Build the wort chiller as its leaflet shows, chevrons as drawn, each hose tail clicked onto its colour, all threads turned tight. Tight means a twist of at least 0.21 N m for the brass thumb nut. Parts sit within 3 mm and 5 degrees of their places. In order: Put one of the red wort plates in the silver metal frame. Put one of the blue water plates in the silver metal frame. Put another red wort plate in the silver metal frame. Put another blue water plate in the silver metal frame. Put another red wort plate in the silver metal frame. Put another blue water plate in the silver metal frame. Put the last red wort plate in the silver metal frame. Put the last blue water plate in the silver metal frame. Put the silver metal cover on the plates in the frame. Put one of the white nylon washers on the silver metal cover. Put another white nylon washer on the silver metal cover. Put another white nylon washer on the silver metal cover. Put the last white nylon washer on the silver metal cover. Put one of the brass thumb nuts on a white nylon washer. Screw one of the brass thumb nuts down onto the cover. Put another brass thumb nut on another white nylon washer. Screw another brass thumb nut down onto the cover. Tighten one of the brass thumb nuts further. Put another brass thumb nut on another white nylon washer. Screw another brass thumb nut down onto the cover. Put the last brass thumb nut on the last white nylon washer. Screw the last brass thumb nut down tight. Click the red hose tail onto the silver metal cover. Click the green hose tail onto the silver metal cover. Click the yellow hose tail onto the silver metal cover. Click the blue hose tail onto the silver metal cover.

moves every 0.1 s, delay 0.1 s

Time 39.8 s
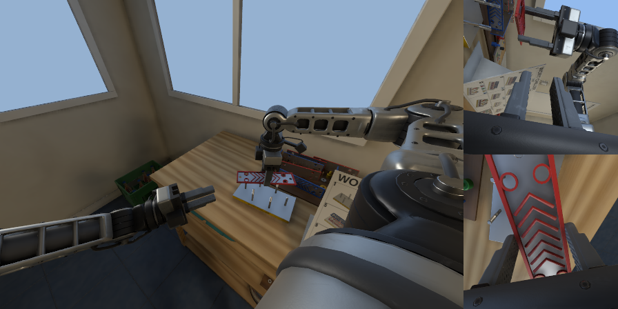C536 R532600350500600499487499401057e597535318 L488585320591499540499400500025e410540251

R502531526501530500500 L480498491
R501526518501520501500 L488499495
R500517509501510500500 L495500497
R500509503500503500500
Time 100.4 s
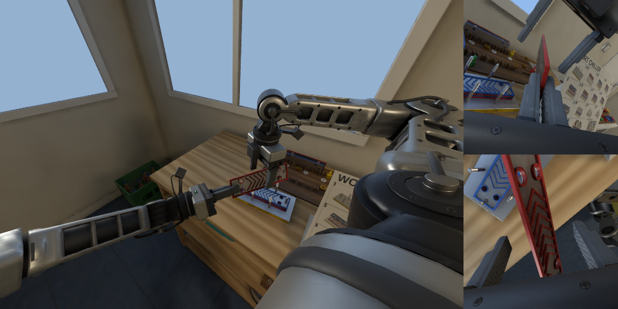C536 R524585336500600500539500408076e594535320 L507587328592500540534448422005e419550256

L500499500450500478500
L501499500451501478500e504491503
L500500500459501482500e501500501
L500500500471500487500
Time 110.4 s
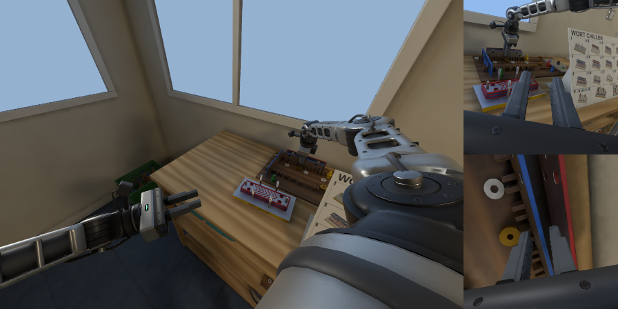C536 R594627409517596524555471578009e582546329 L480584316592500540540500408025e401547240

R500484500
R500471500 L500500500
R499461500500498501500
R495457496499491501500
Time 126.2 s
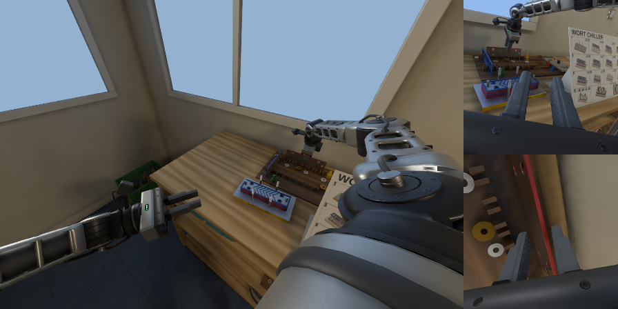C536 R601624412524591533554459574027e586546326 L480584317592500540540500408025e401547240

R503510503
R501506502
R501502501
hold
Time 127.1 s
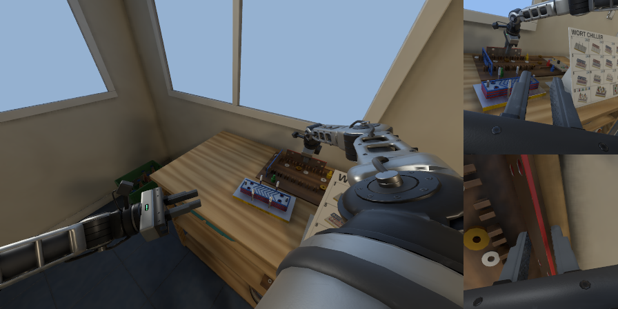C536 R602627413524591533554459574013e582550328 L480584317592500540540500408025e401547240

R499485500
R500471500
R499461499
R494457493
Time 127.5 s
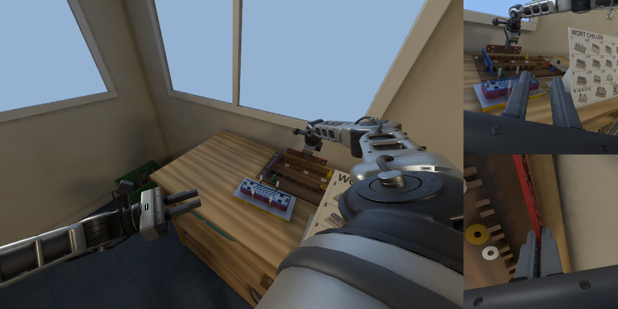C536 R602621413524591533554459574004e585546327 L480584317592500540540500408025e400547240

R485461485
R473474473
R463488463
R459495458
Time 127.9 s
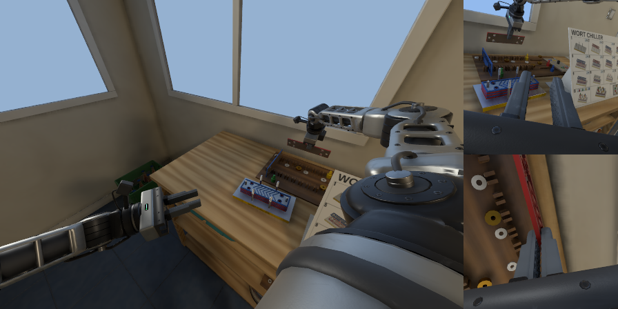C536 R596605407524591534554459574004e595536320 L480584317592500540540500408025e400547240

R461497461e513490485
R473498473
R486499486
R493500493
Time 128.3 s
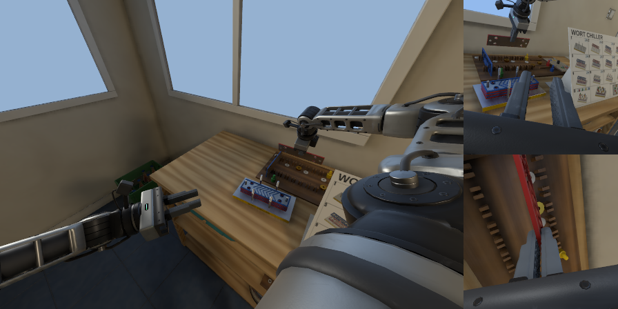C536 R581603392524591534553459574004e600531313 L480584317592500540540500408025e401547240

R494500494
R494500494 L500500500
R494499494
R495499494e503505498
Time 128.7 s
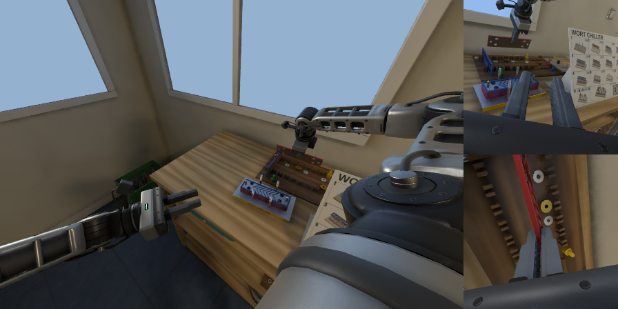C536 R578603389524591533554459574004e601530312 L480584317592500540540500408025e400547240

R496499494e505510496
R495499494e504515495 Le500499500
R494499494e503517496 Le500498500
R493499494e502517497 Le500499500
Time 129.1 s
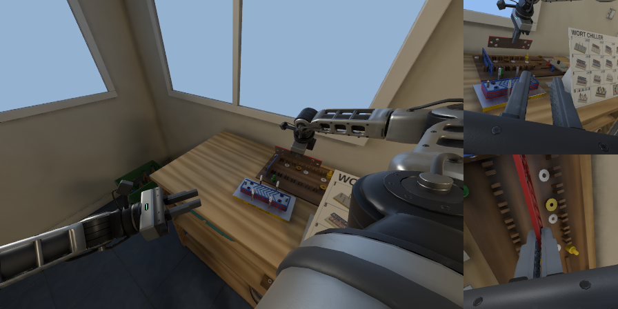C536 R576603386524591533554459574004e602534311 L480584317592500540540500408025e400547240

R494498494e501515496
R493499494e501516496
R486498489500496501500e501515496
R472496477499487501500e505512490
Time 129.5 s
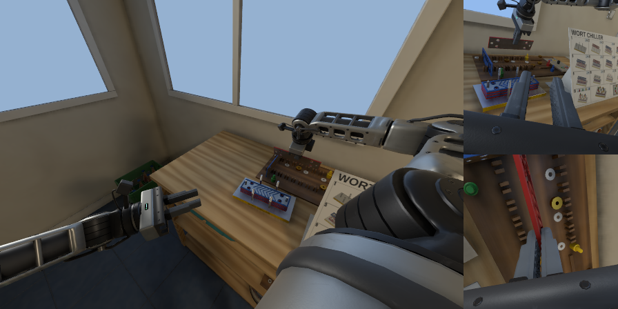C536 R573603383524591533554459574004e603541309 L480584317592500540540500408025e401546240

R467493471498478501500e508508486
R473493476497470501500e509508483
R480494483496465501500
R483494487496463501500
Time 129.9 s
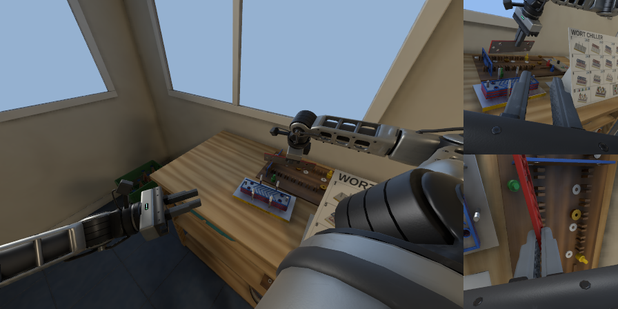C536 R562600373513592536530462588004e606545303 L480583317592500540540500408025e401546240

R485494488496462501500
R485494487496462500500e504503491
R486494487497463499500e502504494
R486494487497463499500e501501498
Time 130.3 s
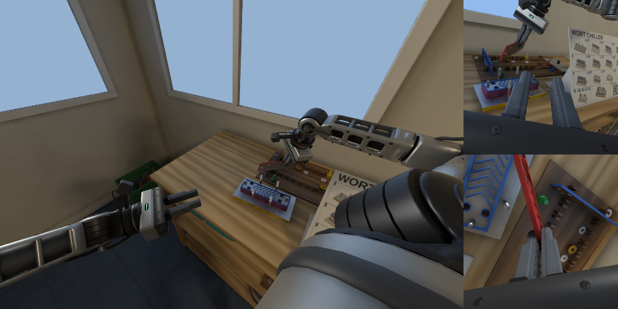C536 R555598368492595531478468592004e609546298 L480584317592500540540500408025e401547240

R486495486497463498500e500498501
R487495486497463497500e498497505
R487494487498462497500e497497507
R488494486498462497500e497496508
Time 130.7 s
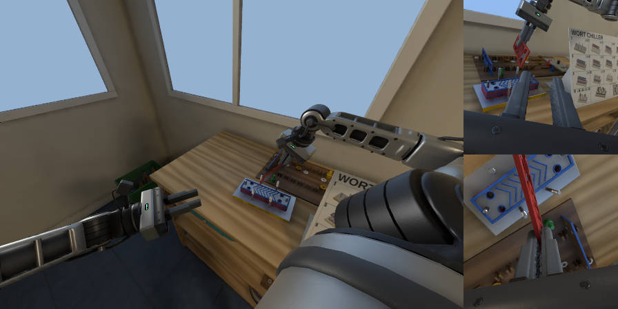C536 R549596362481596519432473568004e608546298 L480584317592500540540500408025e401547240

R488494486498463497500e496495510
R489494486498463497500e495495511
R489494486499463497500e494494512
R489495486500463496500e494495512
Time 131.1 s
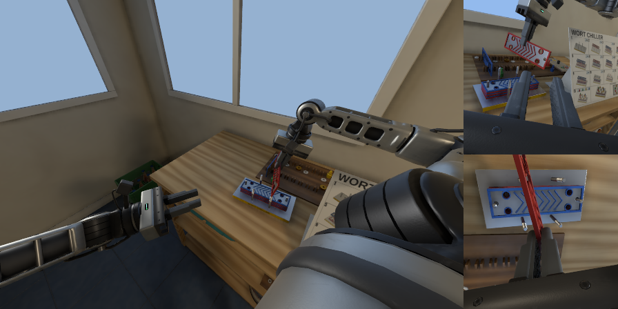C536 R544593356478598505405478522004e607544303 L480584317592500540540500408025e401546240

R489495486501463496500
R489494487501463497500
R490494487501463497500
R490494488502463497500
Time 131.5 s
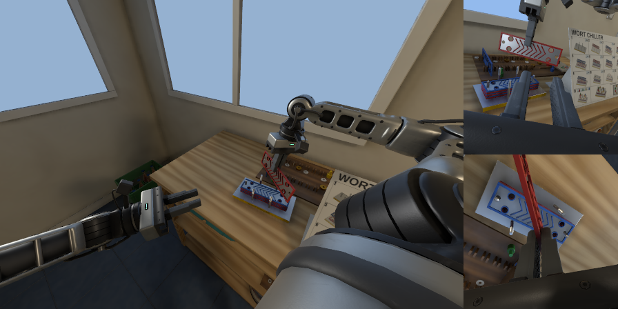C536 R539591350484599495407483469004e604541308 L480583317592500540540500408025e401546240

R490494488502463497500
R490494488502463497500
R490494489503463498500
R490494489503463498500
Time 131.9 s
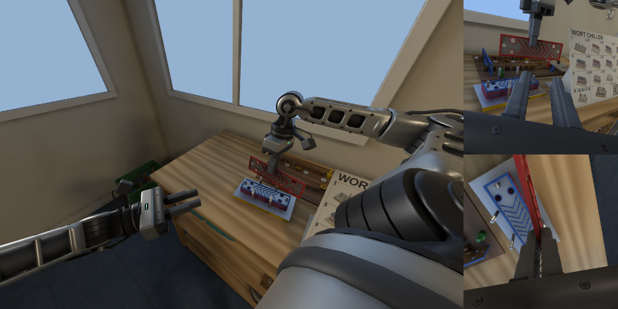C536 R535588345493599491437489424004e601538313 L480583317592500540540500408025e401546240

R490494489503463499500 L503500501
R489494489504463499500 L509501504
R489494489504463500500 L520503508e511503512
R489494490504463500500 L532505514e521504522
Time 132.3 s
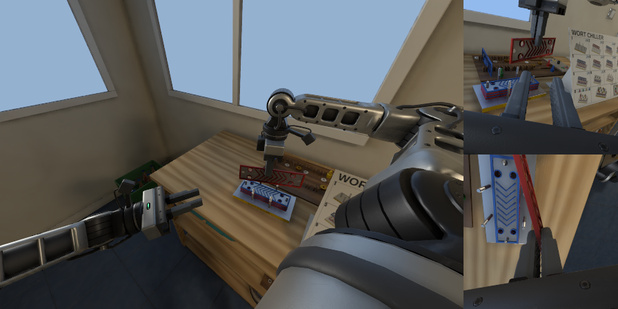C536 R530586340499600495487494401004e598536317 L482584317592500540540500408025e401547241

R488494490503467501500 L539506517e526506525
R486496490502474501500 L539504517
R486497491501484501500 L533503515
R490498494501493500500 L526501512
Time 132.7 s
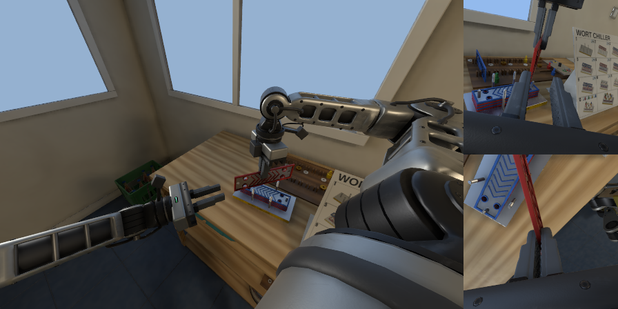C536 R525584336500600499534499406004e595535320 L497586324592500539539500408025e411549250

R494500498 L519500509
R498500500500500500500 L512500505
L506500503500499499475
hold
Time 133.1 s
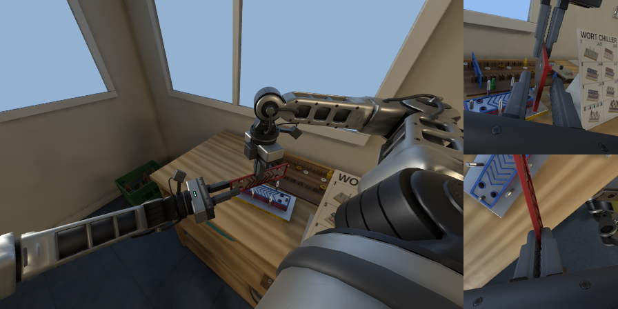C536 R522584334500600500540500408004e593534322 L506586328592500540540500408025e418551255

L501500500500500500500
hold
hold
hold
R499500500500500500540
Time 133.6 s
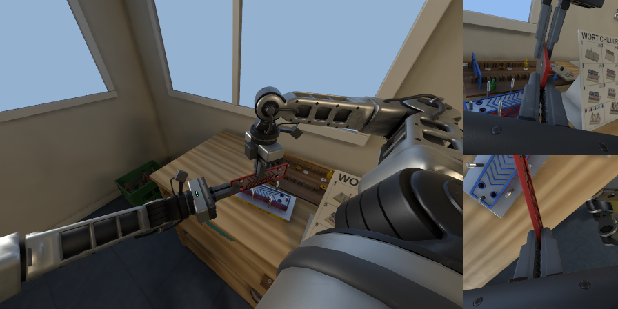C536 R522584334500600500540500408004e593534322 L507586328592500540540500408005e418552255

R499500500500500500540
R500500500500500500540
R501500499500500500532
hold
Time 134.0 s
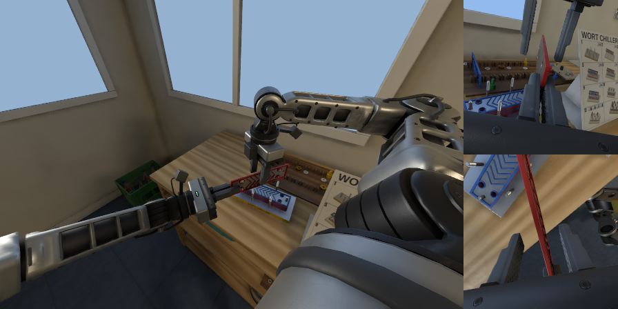C536 R522584334500600500540500408053e593534322 L507586328592500540540500408005e418552255

R500500500
R502501501 L499499500496500498500
R506502503 L499499500486500493500
R508502503 L500500500473500488500
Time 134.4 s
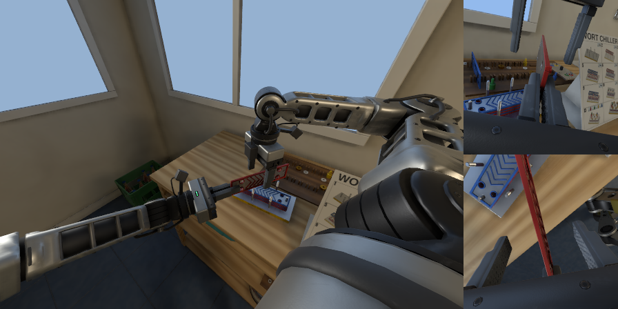C536 R522584334500600500540500408076e593534321 L507586328592500540540499408005e418551255

L501500500459500482500
L501500500451500478500
L500500500449500477500
L500499500450501478500
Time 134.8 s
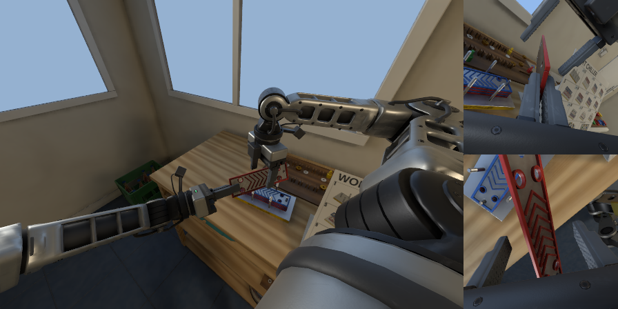C536 R524584335500600500540500408076e595535320 L507586328592500540533441426005e420547257

L500499500451501479500e503496503
L500500500458500481500
L499500500470500486500
L500500500482500492500
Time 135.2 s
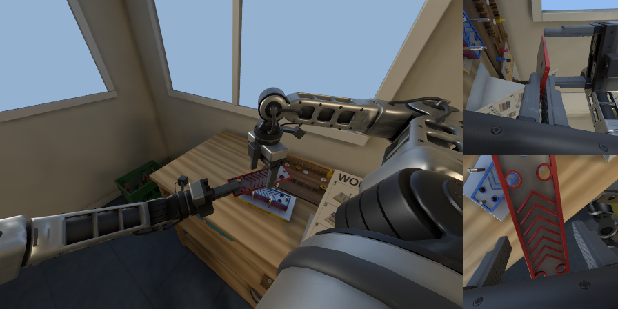C536 R524584335500600500540500408076e595535320 L507586328592500540507402484005e422544258

L500499500492500497500
L500500500
hold
hold
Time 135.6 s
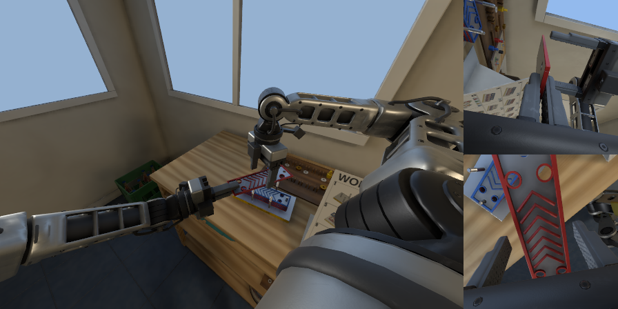C536 R524584335500600500540500408076e595535320 L506586328592501540500400500005e422543259

R500502500500501500500
R500505500
R500506499500502499500
R501505499500502499460
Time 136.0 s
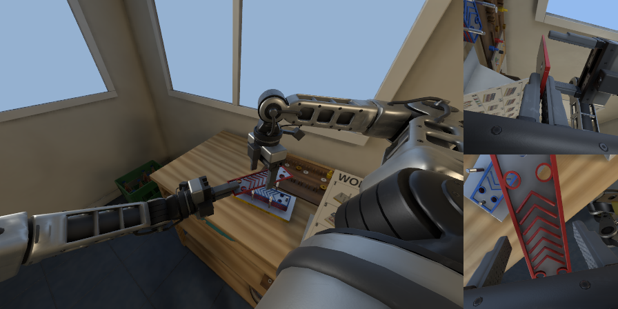C536 R524585335500600500539500408076e595535320 L507586328592501540500400500005e422543259

R500503500500501500460
R500501500500500500460
R500500500500500500490
R500500500500500500490 L500499500500500499520
R500500500501500500490
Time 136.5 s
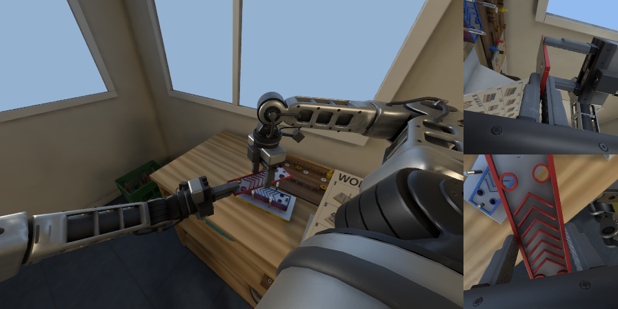C536 R524586335500600500538500407057e594535320 L507586328592501540501400500005e422543259

hold
hold
R501499500 L499500499
R505499502 L495500497
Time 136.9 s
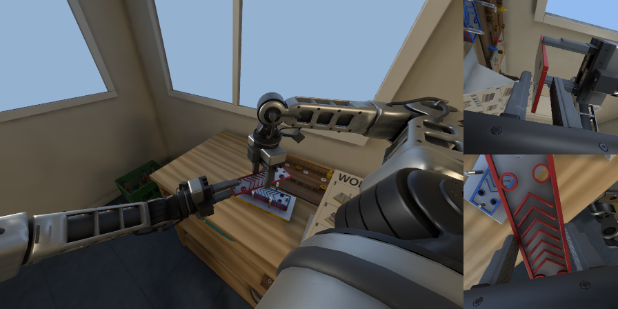C536 R524587335500600501538500407057e595535320 L507586328592500540500400500025e422543259

R510501506500502500500 L489499495
R516510514500511500500 L479498491
R519520523500522500500 L470497487
R516529528500532500500 L465497484
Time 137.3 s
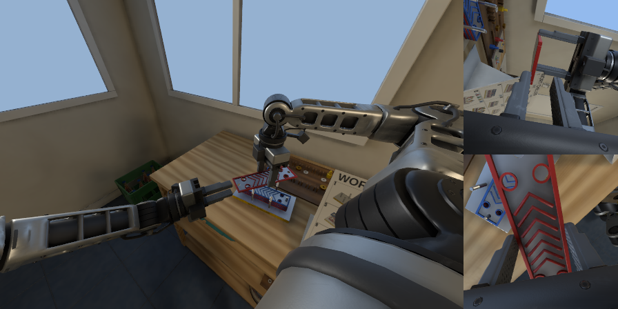C536 R529589339500600500527500404057e597536317 L500585325592500540500400500025e418541257

R512534529500538500500 L463497483
R510536530500540500500 L466497485
R510536529501538500500e496499504 L472497488e481497483
R507532523501529500500 L481498491e485502485
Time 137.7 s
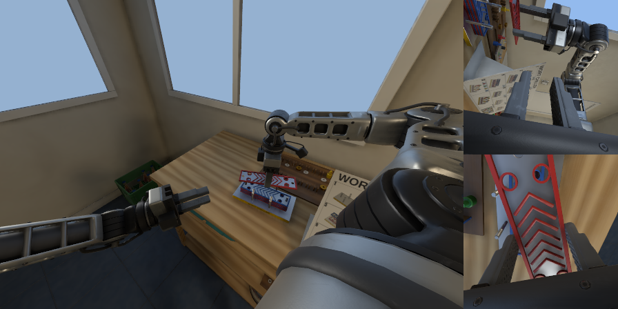C536 R535604352500600499472499404057e597537317 L485584319592500540500400500025e409537250

R504526514501519500500 L488499495e491504491
R501517507501510500500 L495499498
R501510502 L499500499
hold
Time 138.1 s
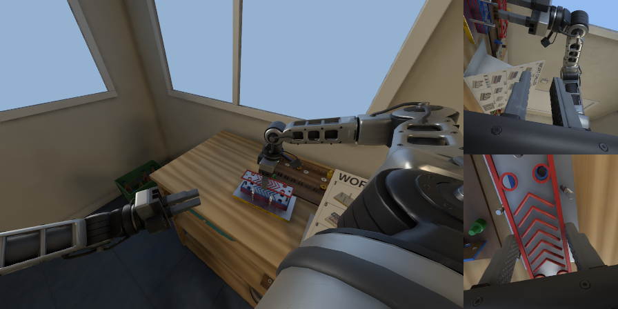C536 R537614357500600500449500414057e594537320 L481583317592500540500400500025e404537245

hold
hold
hold
R499502500
R499505500499500501500
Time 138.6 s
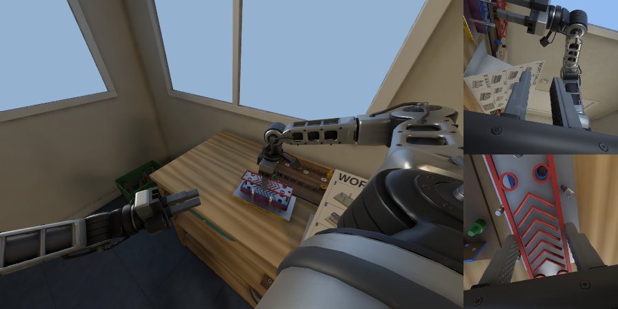C536 R537614357500600500450500414057e594537320 L480583317592500540500400500025e404537245

R500510500
R500514500
R500515500
R500515500
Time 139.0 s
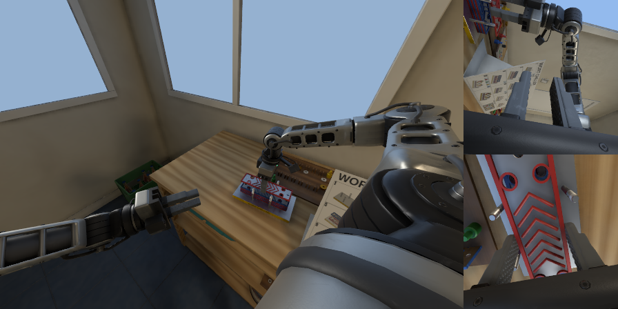C536 R536619357500600499450499414057e593537321 L480583317592500540500400500025e404537245

R500514500
R500513500
R500509500
R500504500
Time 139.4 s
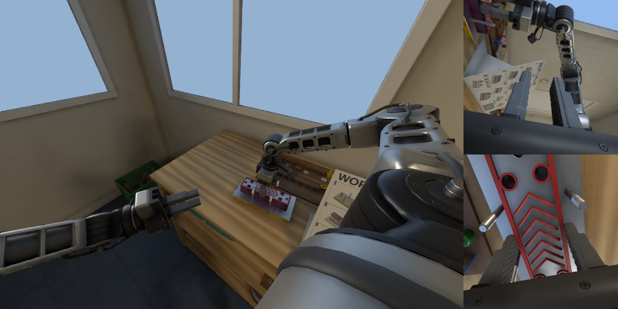C536 R537625357500600499450499414057e591538323 L481583317592500540500400500025e404537245

hold
hold
R500500500500500500511 L500500500507500503500
R500499500 L500500500515500506500
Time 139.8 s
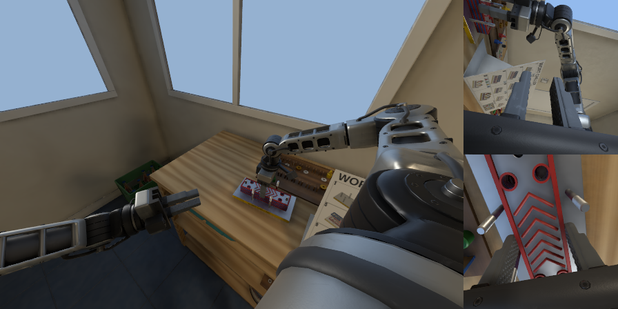C536 R537626357500600499449499414057e591538323 L481583316592500540500400499025e404537245

R500494500 L500500500526500511500
R500485500500501500500 L499500500536500516500
R501472502500503500500 L499499500542499519500
R503464507500507500490 L500500500545499519500
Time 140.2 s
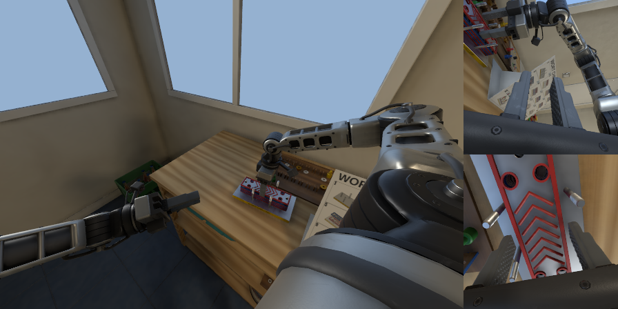C536 R537622357500600500449499414068e592537322 L480583317592500540519411457025e403540244

R508470521500521500474 L500500500546500520500
R514482536500535500500 L500501501545500520500
R517491543499542499500 L500500501541500518500e498509495
R518494544500543499500 L500501500535500515500e500503499
